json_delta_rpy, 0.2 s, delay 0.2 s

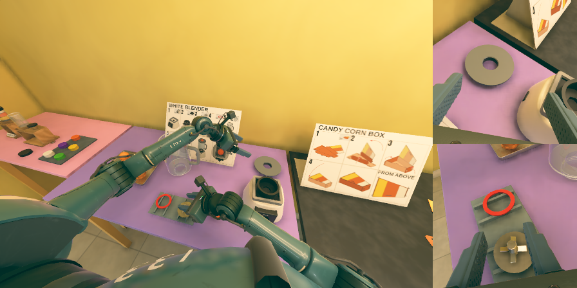R 347 203 96, 17 80 -58, 98 -21 0, 42. L 584 31 209, 35 -72 -59, -90 -44 0, 94. Base. Head 15 40. Camera 112 22 606, 74 20 -64, 26 -97 0

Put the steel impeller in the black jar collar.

{"right": {"position": {"x": 0.6, "y": 0.9, "z": -3.6}}}
